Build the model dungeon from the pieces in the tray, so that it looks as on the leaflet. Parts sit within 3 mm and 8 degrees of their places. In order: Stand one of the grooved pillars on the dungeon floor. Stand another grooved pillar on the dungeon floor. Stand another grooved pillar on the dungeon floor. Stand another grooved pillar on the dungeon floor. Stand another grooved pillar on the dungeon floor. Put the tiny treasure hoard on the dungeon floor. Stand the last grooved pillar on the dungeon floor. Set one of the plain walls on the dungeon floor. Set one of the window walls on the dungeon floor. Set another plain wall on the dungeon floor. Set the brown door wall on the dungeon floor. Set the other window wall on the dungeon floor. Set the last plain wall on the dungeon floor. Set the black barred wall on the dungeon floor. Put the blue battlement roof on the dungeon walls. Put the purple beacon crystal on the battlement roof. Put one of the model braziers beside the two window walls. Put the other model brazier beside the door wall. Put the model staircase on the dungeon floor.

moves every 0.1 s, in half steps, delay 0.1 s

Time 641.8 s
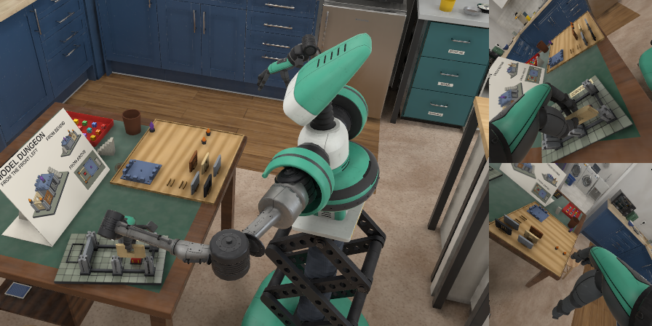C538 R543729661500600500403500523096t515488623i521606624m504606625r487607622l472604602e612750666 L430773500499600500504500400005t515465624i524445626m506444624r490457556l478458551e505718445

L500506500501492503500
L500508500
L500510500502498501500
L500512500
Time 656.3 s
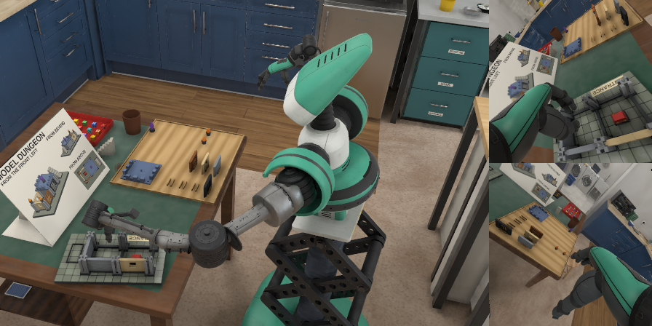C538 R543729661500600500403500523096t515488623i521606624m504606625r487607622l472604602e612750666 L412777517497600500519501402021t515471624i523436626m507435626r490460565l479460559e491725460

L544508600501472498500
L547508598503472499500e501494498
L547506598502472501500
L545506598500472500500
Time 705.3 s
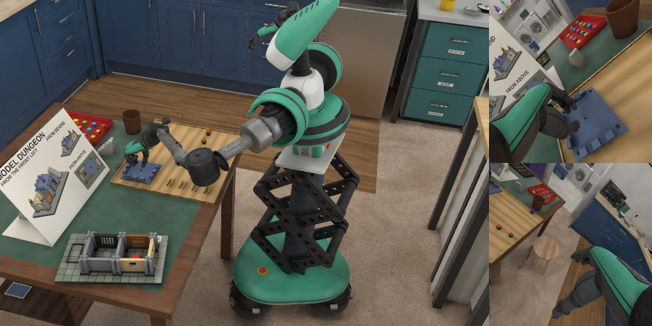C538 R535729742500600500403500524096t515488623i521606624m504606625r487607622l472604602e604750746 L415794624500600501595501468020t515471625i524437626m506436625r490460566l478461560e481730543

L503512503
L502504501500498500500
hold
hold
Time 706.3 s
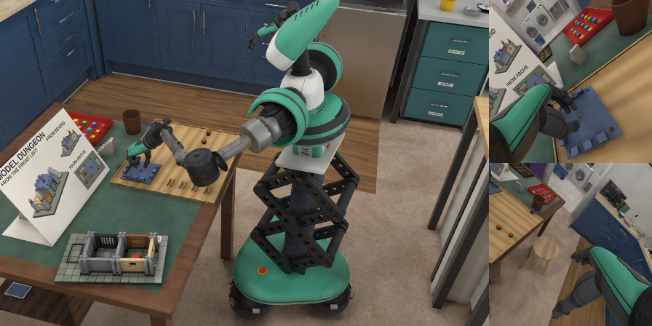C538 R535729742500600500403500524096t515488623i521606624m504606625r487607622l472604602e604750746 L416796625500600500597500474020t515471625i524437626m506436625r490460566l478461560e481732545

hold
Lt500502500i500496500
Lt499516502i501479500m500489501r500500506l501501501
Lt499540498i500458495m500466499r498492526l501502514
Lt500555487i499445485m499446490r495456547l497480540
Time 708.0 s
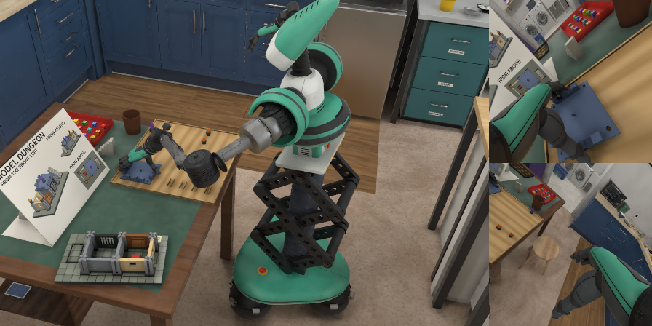C538 R535729742500600500403500524096t515488623i521606624m504606625r487607622l472604602e604750746 L416803626500600500597500475096t515525616i521382617m504382618r488382615l472387596e481734546

L500504500t501502498i500503501m500501501r500504503
Lt500500499i500505503m500503502r500501500l500502502
Lt500494502i500506503m500505502r500501501l500503503
Lt500492503i500506503m500505502r500502501l500504503
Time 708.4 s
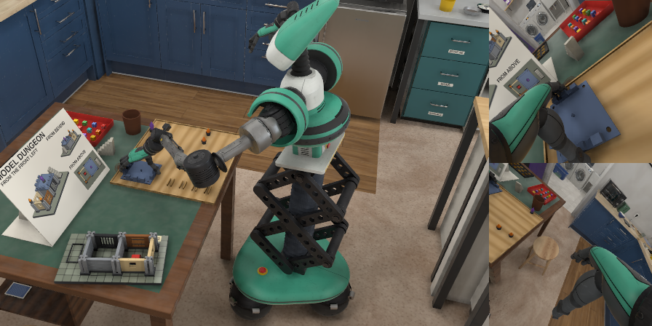C538 R535729742500600500403500524096t515488623i521606624m504606625r487607622l472604602e604750746 L415804626500600500597500475096t515526615i521384618m504384620r488385616l472389598e481735546

Lt500491504i500508504m500505502r500501500l500504503
Lt500492503i500509504m500506502r500503501
Lt499493503i500511505
L501498498t498492503m500507502r500502501
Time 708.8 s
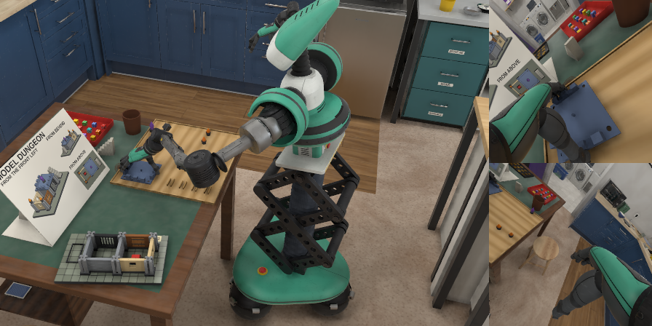C538 R535729742500600500403500524096t515488623i521606624m504606625r487607622l472604602e604750746 L416804626500600500597501475096t516521618i521384618m504386621r488385617l472393601e481735546

L501482498
L501464492501496498500t498489504i499511505r500502501
L497450473500486500500
L495450449500476500500t499487504i499513504r500503501
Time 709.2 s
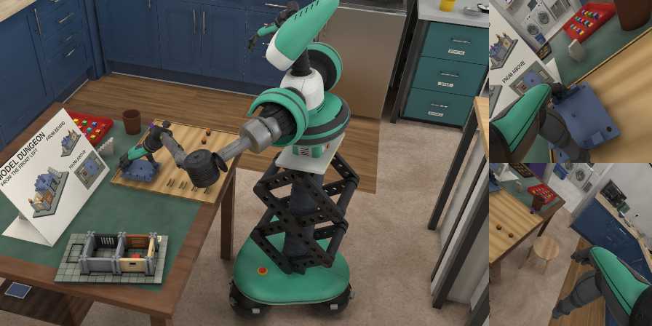C538 R535729742500600500403500524096t515488623i521606624m504606625r487607622l472604602e604750746 L416799624500600501597500477096t515522618i521384619m504386621r488385617l472394601e481733545

L493462433500470500500e516472470
L494476425500466500500t499486504m501508501
L494484423498464499500
L494486423498464499500
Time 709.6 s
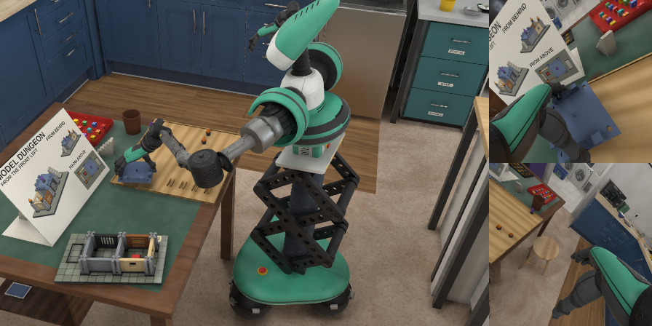C538 R535729742500600500403500524096t515488623i521606624m504606625r487607622l472604602e605750746 L414792610500600501600500500096t516521618i521385619m504386621r488386617l472394601e484728539

L492486423500464500500
L493486421500464500500
L493484421500464500500t497487504i500513505m500508502r500504502
L494484423500464500500
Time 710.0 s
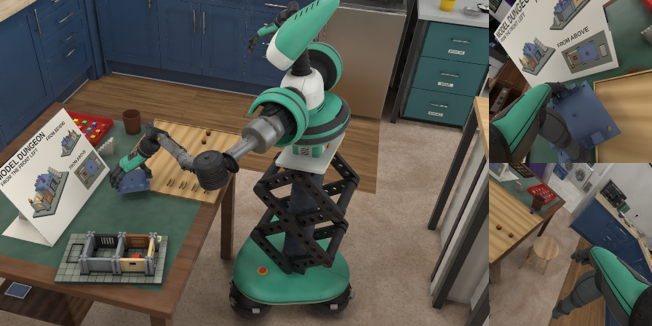C538 R535729742500600500403500524096t515488623i521606624m504606625r487607622l472604602e604750746 L413789593499600500596500526096t516521618i521385618m504386621r488386617l472394601e489725533

L494484423498464499500
L492484423498464499500
L492484423500464500500t497487504m501508502r501505502
L494486423500464500500
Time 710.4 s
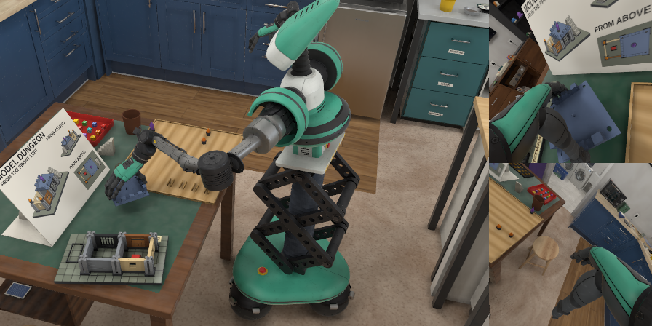C538 R535729742500600500403500524096t515488623i521606624m504606625r487607622l472604602e604750746 L411786577500600500586500551096t515521618i521385619m504386621r488386618l472394601e492722529

L494486423500464500500
L494484423498464499500
L494484423498464499500
L492484423500464500500
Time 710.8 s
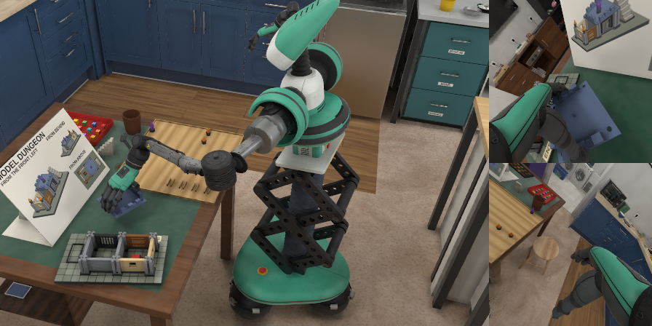C538 R535729742500600500403500524096t515488623i521606624m504606625r487607622l472604602e604750746 L410783561500600500570500572096t515522618i521385619m504386621r488386618l472394601e495720527

L494484423500464500500
L494484423500464500500
L494486423500464500500
L494486423500464500500t498488504m500508502r500506502
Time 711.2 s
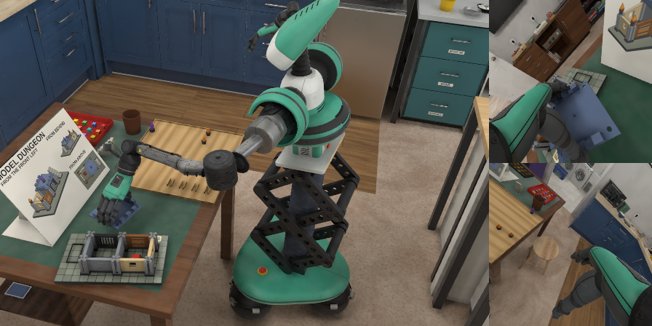C538 R535729742500600500403500524096t515488623i521606624m504606625r487607622l472604602e604750746 L408780544500600500548500588096t515522618i521385619m504386621r488386618l472394601e496719526

L492484424498464499500
L492484424498464499500
L494486425500464500500
L496488424499464502500
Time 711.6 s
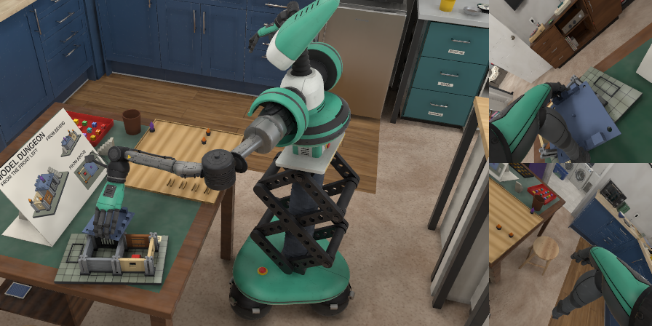C538 R535729742500600500403500524096t515488623i521606624m504606625r487607622l472604602e604750746 L406777528500600500523500597096t515522618i521385619m504387622r488386618l472394601e495719527

L495496428497466501500e482502515
L495508438498472499500
L496520460500482500500
L498530482500492500500
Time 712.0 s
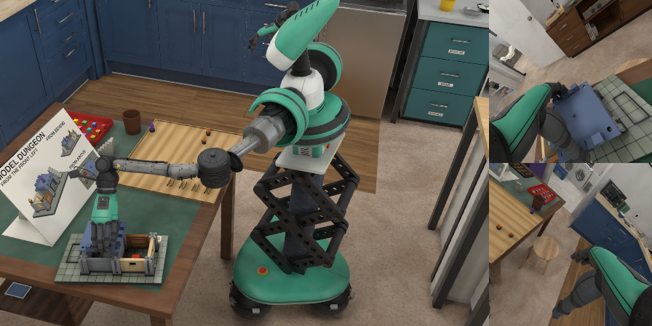C538 R535729742500600500403500524096t515488623i521606624m504606625r487607622l472604602e604750746 L405778513500600500501500600096t515522618i521385619m504387622r488387618l472394601e491720530

L500522494
hold
hold
hold
